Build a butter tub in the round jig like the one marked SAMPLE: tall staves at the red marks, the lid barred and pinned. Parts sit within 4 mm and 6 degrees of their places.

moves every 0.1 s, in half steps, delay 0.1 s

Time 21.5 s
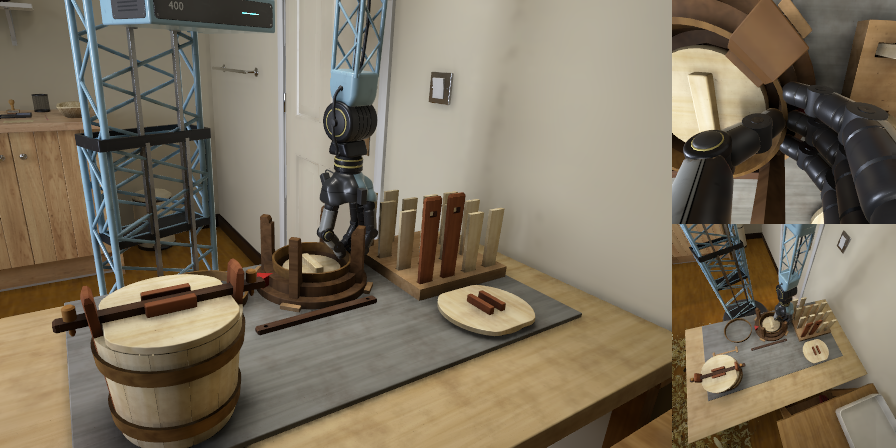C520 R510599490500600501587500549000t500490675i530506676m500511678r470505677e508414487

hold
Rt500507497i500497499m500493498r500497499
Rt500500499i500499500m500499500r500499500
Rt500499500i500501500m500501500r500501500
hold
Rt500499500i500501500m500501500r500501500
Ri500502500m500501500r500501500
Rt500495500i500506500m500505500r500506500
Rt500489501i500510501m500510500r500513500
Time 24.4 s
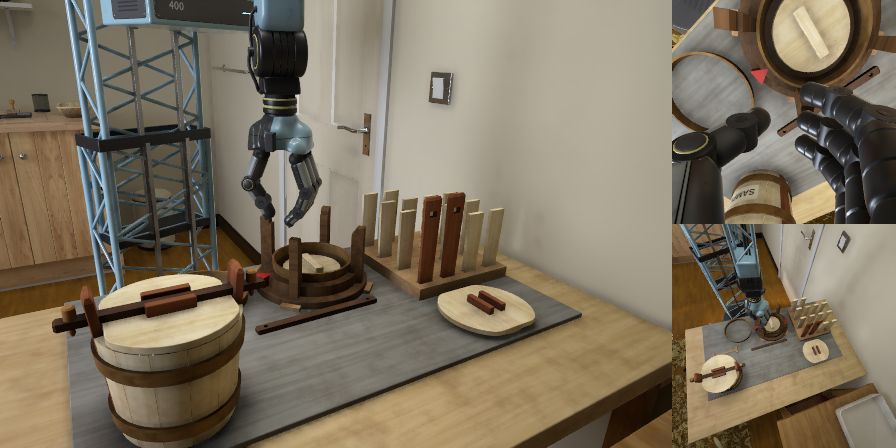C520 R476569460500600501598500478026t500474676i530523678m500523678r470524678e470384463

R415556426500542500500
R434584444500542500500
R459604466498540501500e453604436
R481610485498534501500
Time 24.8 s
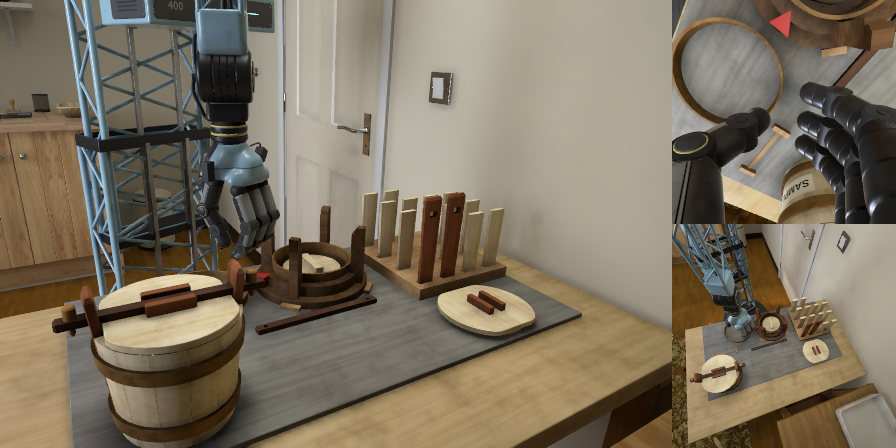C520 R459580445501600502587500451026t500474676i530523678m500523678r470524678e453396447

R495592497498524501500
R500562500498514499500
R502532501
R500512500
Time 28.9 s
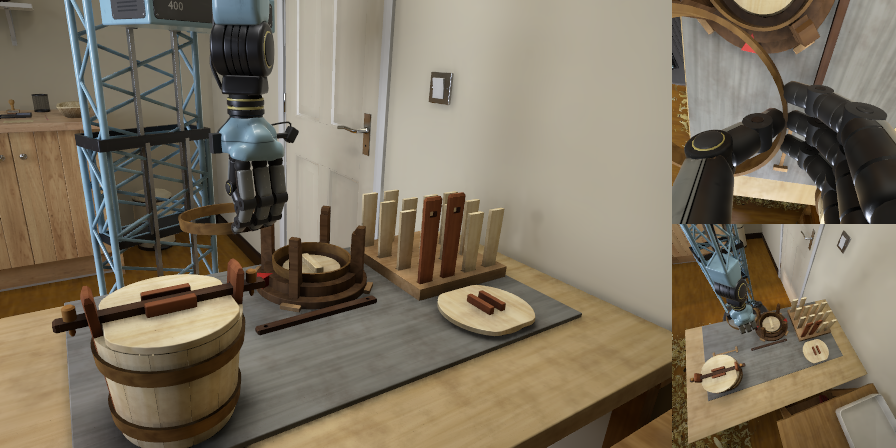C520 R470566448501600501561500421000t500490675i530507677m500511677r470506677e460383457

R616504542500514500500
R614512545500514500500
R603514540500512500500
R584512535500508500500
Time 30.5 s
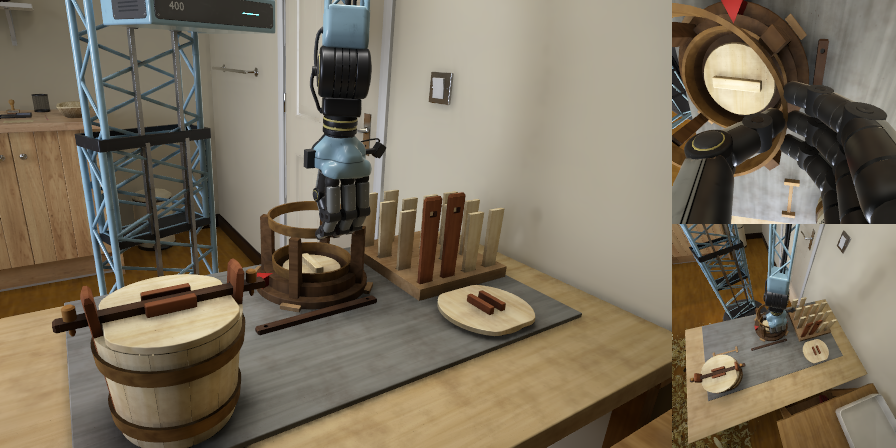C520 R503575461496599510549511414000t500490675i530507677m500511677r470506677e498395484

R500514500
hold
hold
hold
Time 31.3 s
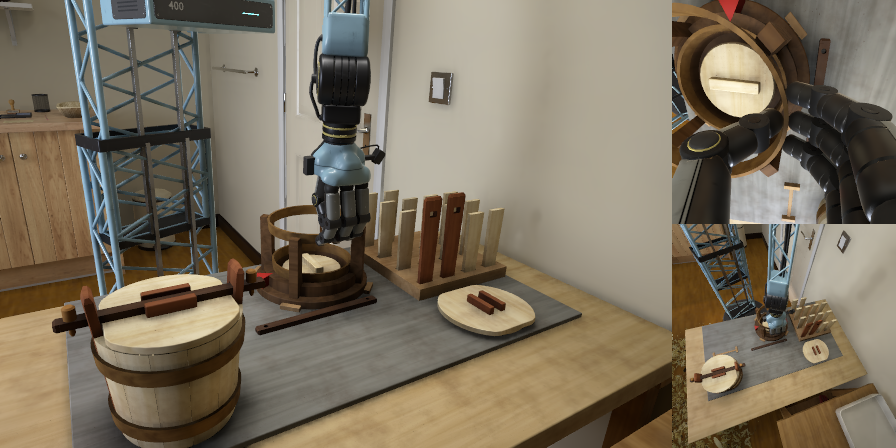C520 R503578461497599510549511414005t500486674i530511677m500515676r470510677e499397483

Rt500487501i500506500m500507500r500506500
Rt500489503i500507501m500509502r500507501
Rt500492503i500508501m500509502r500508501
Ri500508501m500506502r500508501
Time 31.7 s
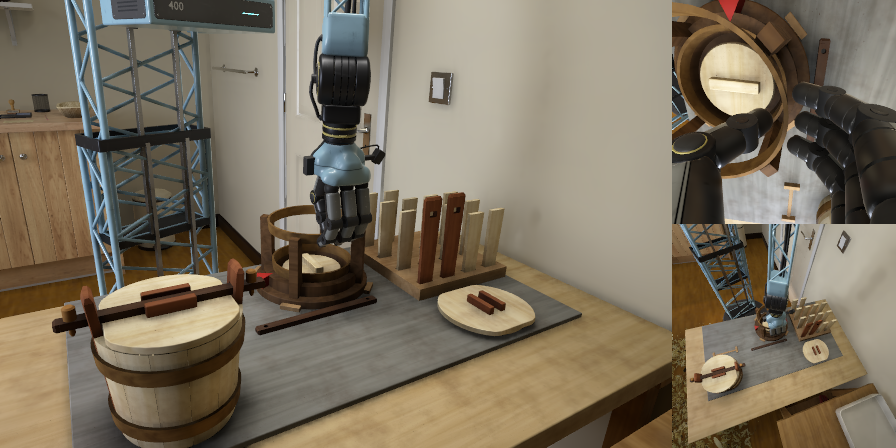C520 R503578461497599510549511414024t500475675i530517677m500523677r470516677e499397483

Ri500508501r500508501
Ri500508500m500501500r500508500
Ri500508500r500508501
Ri500508500r500508501
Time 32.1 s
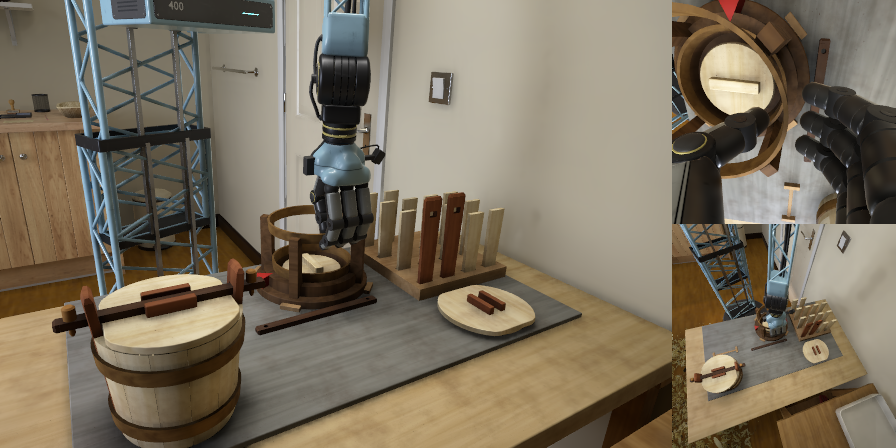C520 R503578461497599510549511414030t500473676i530527678m500527678r470525677e499397483

R499498498i500509501r500509501
R499486498r500508500
R500470500i500504500r500505500
R501446502
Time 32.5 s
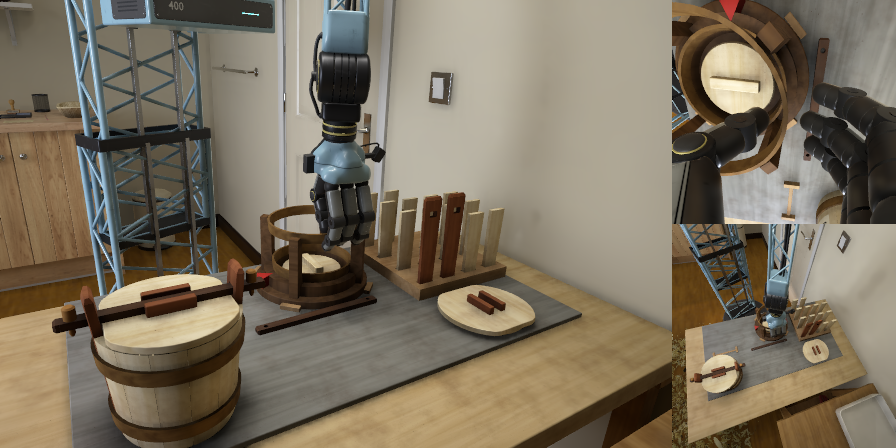C520 R503576461497599510549511414030t500473676i530536678m500527678r470535678e498396483

R505426503498500499500
R529412506493500498500
R558414513493500498500
R591434520493500498500
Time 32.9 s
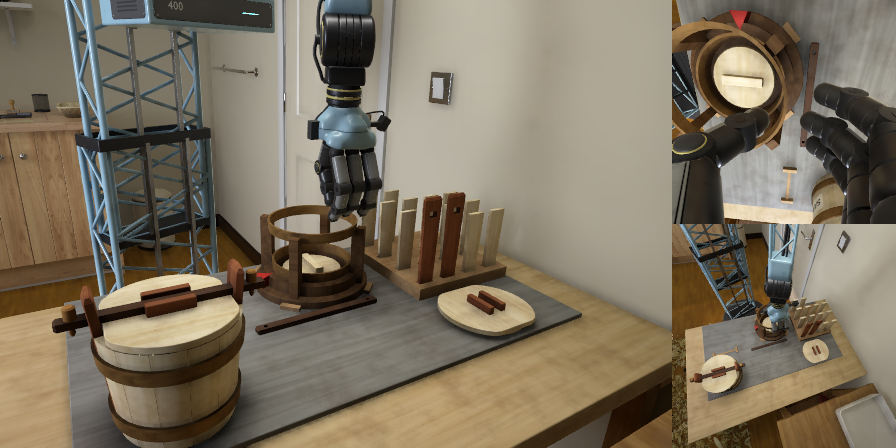C520 R507560461498600507549507413030t500473676i530536678m500527678r470536678e497384490

R613458525491500496500e547488601
R623478526491500496500
R624488528493500496500
R620492527493500498500
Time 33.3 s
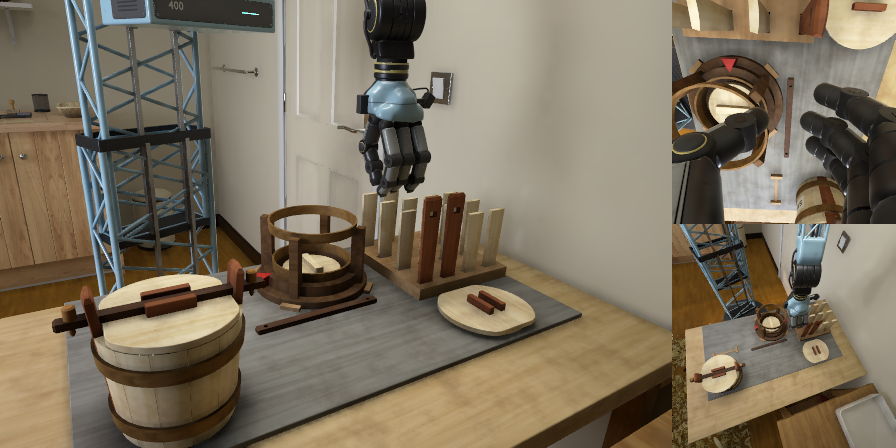C520 R530552466501600502549501413030t500473676i530536678m500527678r470536678e505379510

R608496524493500498500
R580510517493500496500
R548526509
R521540502497500497500
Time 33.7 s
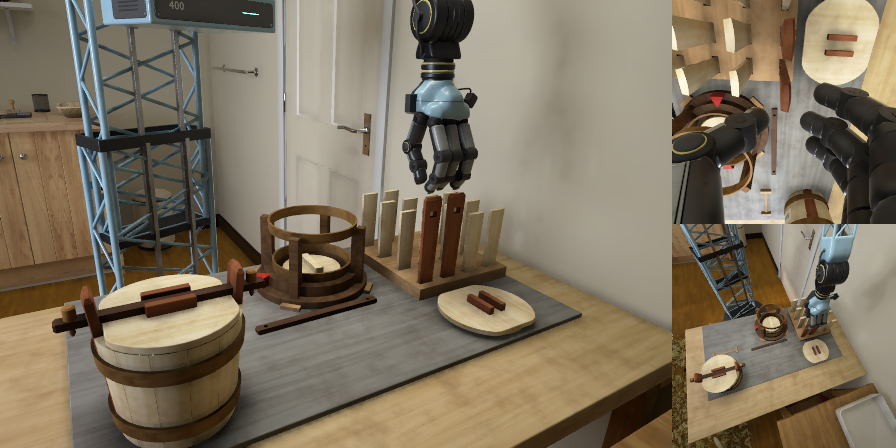C520 R550553471502600497549497413031t500473676i530537678m500527678r470536678e513386524

R506546498
R498544501
R498534501
R500518500
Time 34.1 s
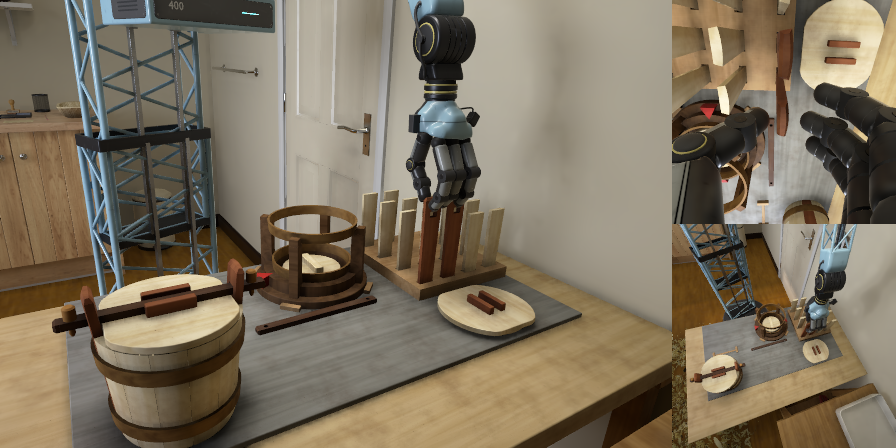C520 R551561471503600496549496413031t500473676i530537678m500527678r470536678e516393523

hold
R498500499
hold
hold
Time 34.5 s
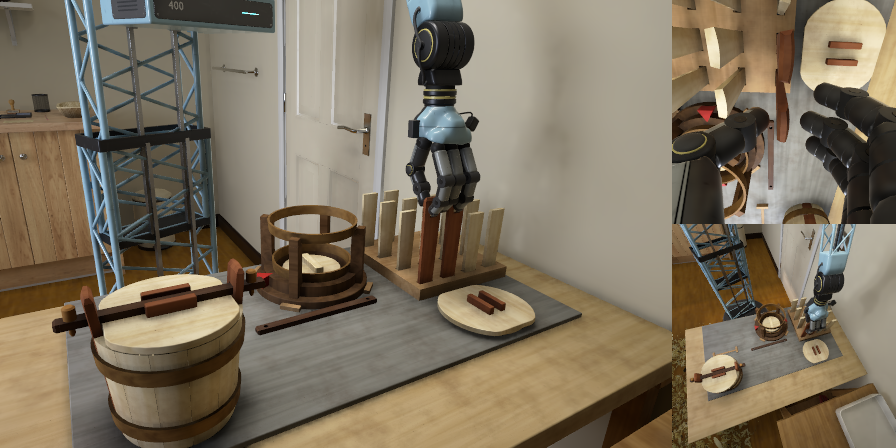C520 R551563471503600496549495413031t500473676i530537678m500527678r470536678e516394521

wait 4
Rt500510500m500494500
hold
Rm500494500
Rm500493500
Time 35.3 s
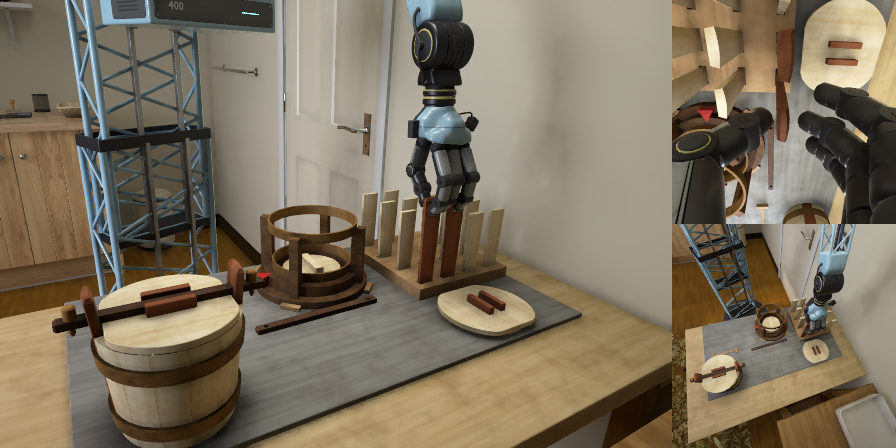C520 R551563471503600496549495413021t500479676i530537678m500523678r470536678e516394521

Rm500493499
Rm500492499
Rm500492498
Rt500501500m500492498
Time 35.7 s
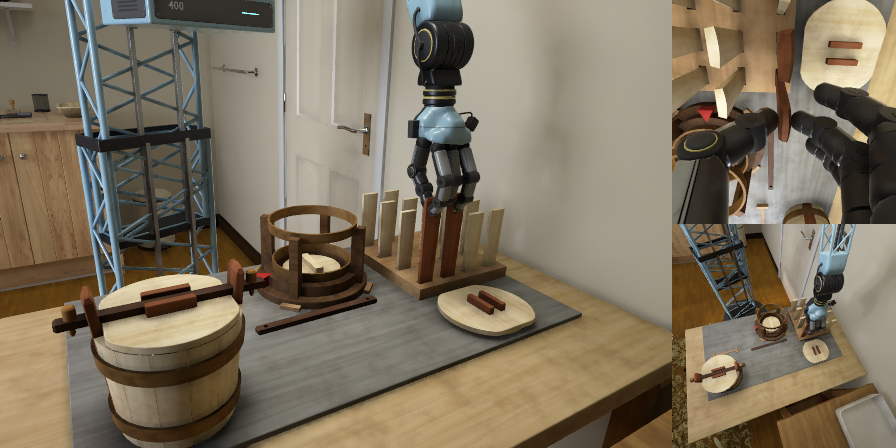C520 R551563471503600496549495413010t500483676i530537678m500516677r470536678e516394521

Rt500502500m500492498
Rt500503499
Rt500505498
Rt500506498
R498498499t500508497
R498486499e499492511
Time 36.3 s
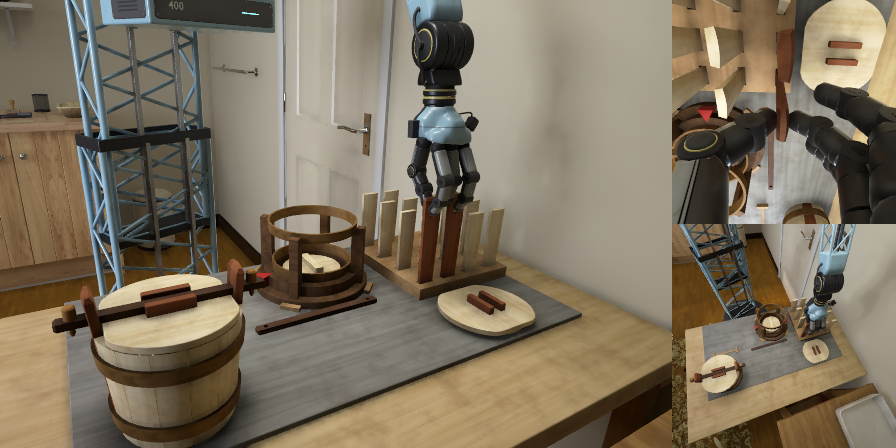C520 R551563471503600496549495413008t500482676i530537678m500513678r470536678e516394521

R500470500
R500442500500510500500
R496416501501524502500
R482396501502544501500
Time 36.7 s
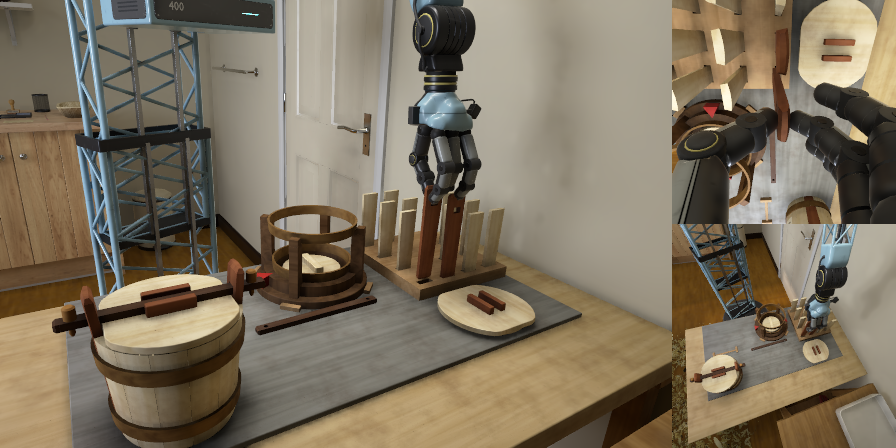C520 R551555471503600496545495411008t500483676i530537678m500514678r470536678e515390524

R465388500504560501500
R439396498506570500500
R416410498507572502500e466434543
R396432498507570502500e465442531
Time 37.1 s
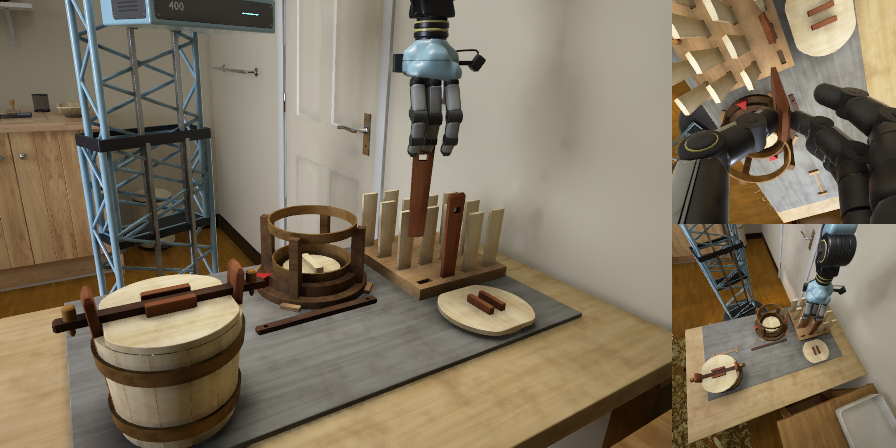C520 R542533471502600498503498400008t500483676i530537678m500514678r470536678e509375534

R385448499504568501500
R377466499504564501500
R375476498504562501500
R373486498504558501500
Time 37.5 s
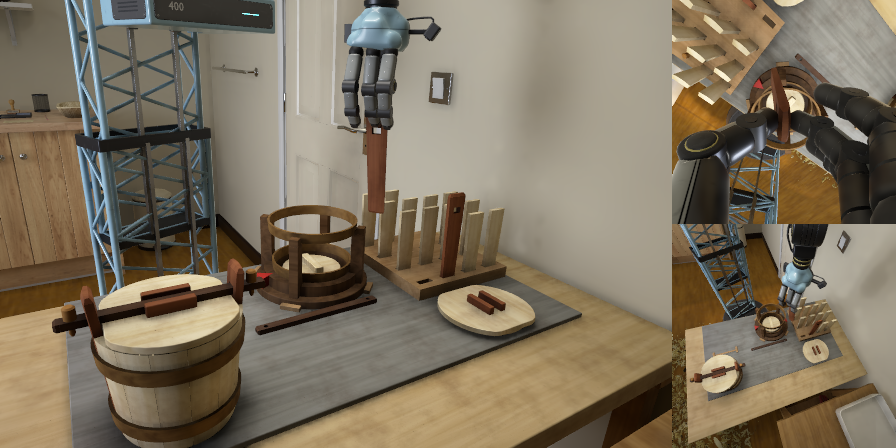C520 R519523471502600500457501410008t500483676i530537678m500514678r470536678e500362537

R373490498504554499500e465468472
R373494500504552499500
R379494498504550499500
R398494499504544499500
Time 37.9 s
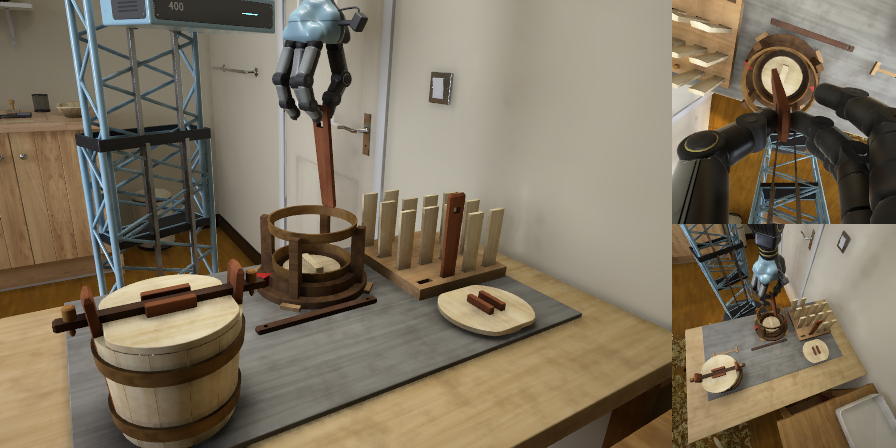C520 R493521471504600502425504434008t500483676i530537678m500514678r470536678e492354531

R423498499502532499500
R452514499501518502500
R476532496501508502500
R486558496e529544455
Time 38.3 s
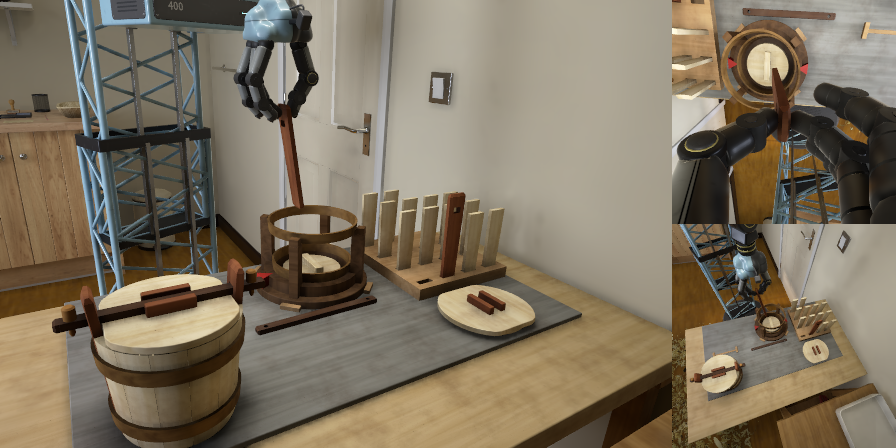C520 R479522470506600502414506450008t500483676i530537678m500514678r470536678e486351524

R485578490e537560440
R483588490e535570432
R485584492
R488564495
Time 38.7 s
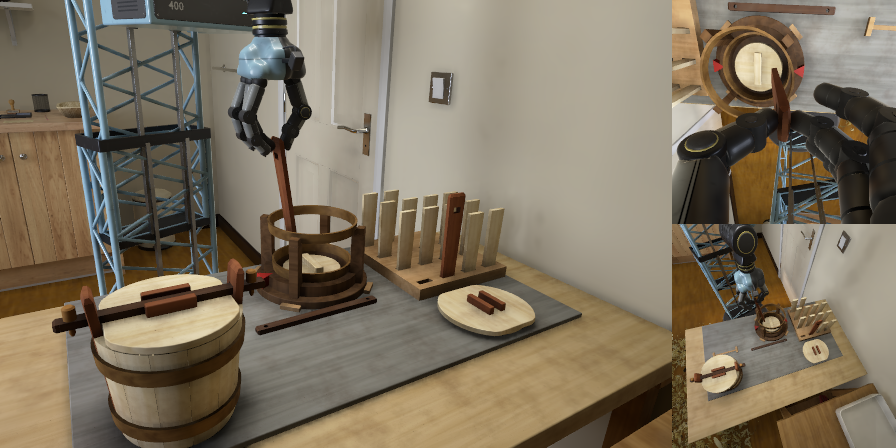C520 R476539469505600502413505451008t500483676i530537678m500514678r470536678e493362512

R493540496
R495516497
R498504499
hold
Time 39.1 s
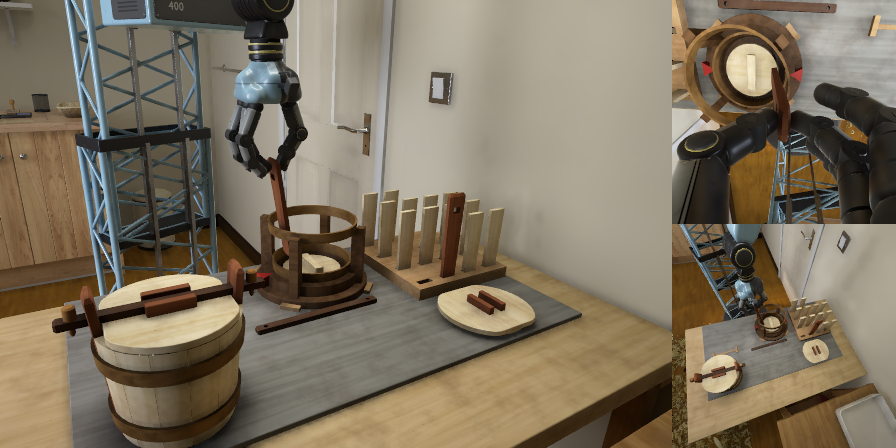C520 R474546468505600502413505451008t500483676i530537678m500514678r470536678e496371505

R500500500
hold
R497508503499500502500
R493518504495500505500
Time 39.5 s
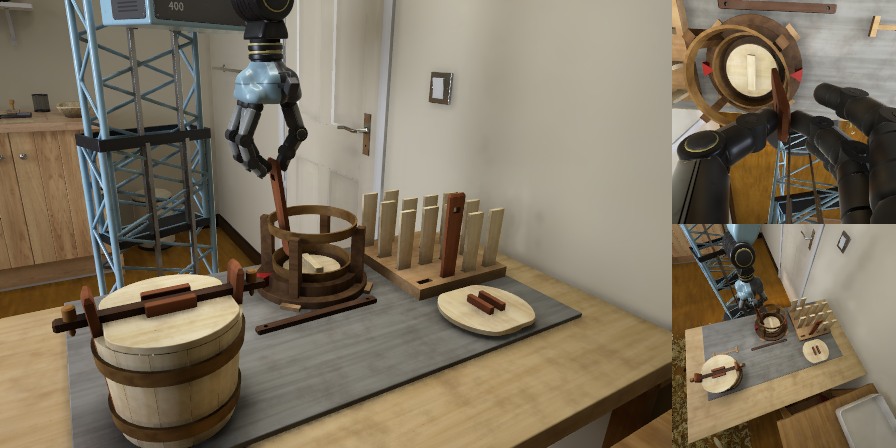C520 R475546468505600502413505451008t500483676i530537678m500514678r470536678e496371505

R493528506496500507500
R495534505495500505500
R497536503
R498536501
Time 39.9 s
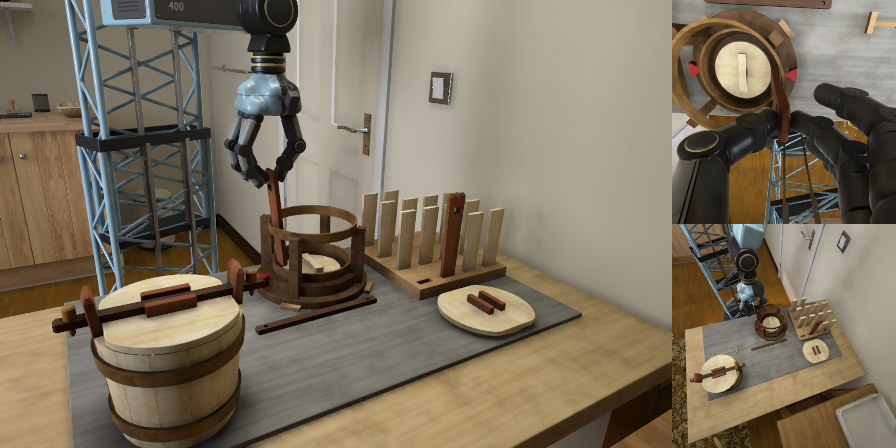C520 R473552469501600499413501451008t500483676i530537678m500514678r470536678e501376506

R500534500
R502532499500500500500
R502526501
R501522502
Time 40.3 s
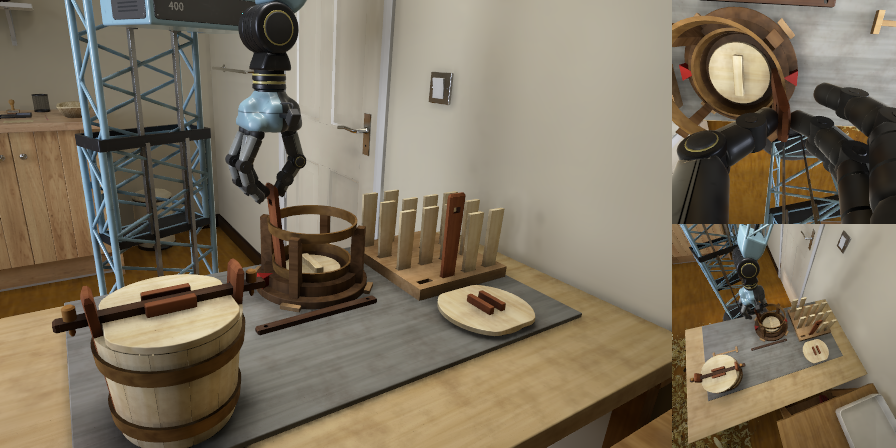C520 R473560469501600499413500450008t500483676i530537678m500514678r470536678e505384505

hold
hold
hold
hold
Rt500491499m500505499
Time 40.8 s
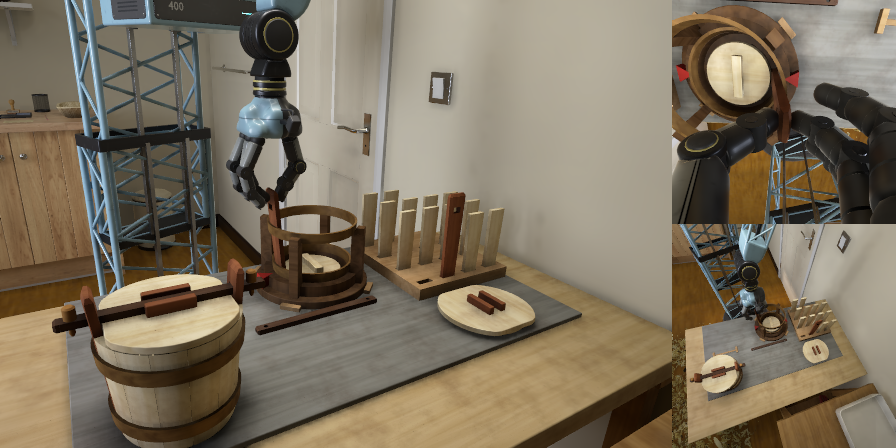C520 R473562469501600499413500451007t500484676i530537678m500514678r470536678e507387505

Rt500493498
Rt500494497m500505499
Rt500491500m500506500
Rt500494501m500508501
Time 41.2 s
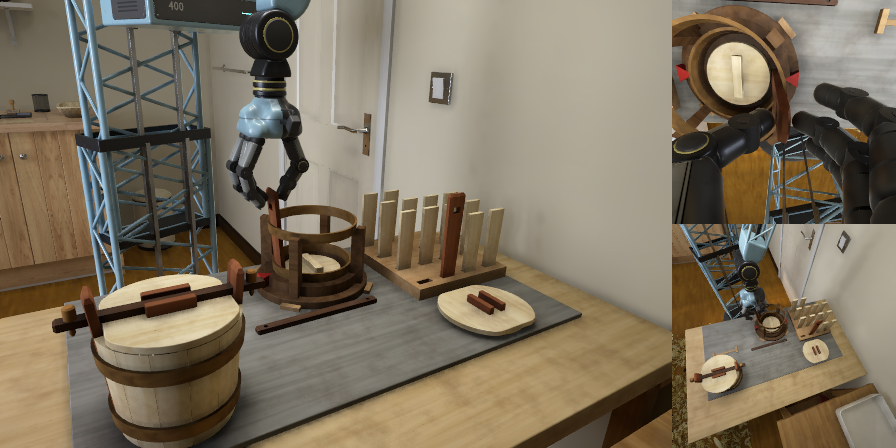C520 R473562469501600499413500450018t500478673i530537678m500519677r470536678e507387505

Rt500496502m500507501
Rt500499502
hold
hold
hold
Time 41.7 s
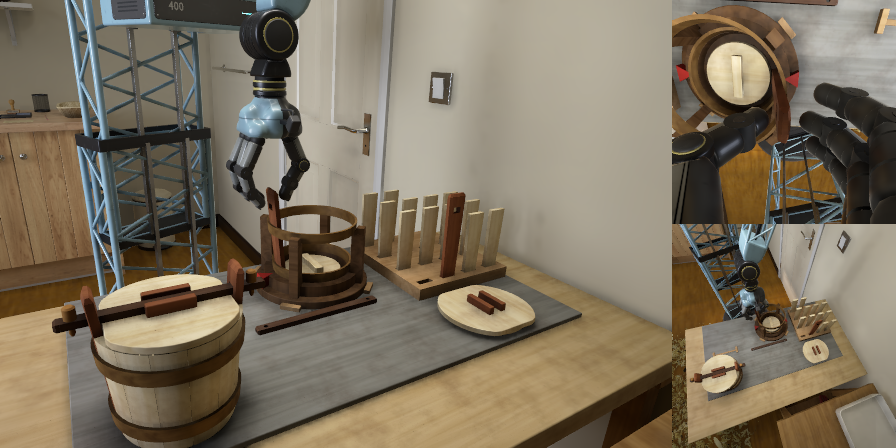C520 R473562469501600499413500450030t500473676i530537678m500526678r470536678e507387505

hold
R498488499e497490505
R498474499500498500500
R498452499501488502500
R503436503501478502500
R519440517501462502500
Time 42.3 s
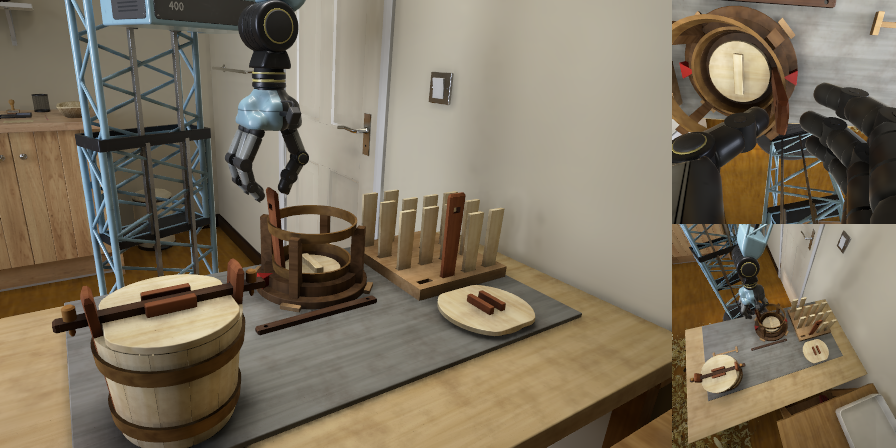C520 R473557469500600499415500448030t500473676i530537678m500526678r470536678e504382506

R539458537499448502500
R562488557499440502500e520484580
R577510574499438502500e532506586
R585524582499436502500e538520591
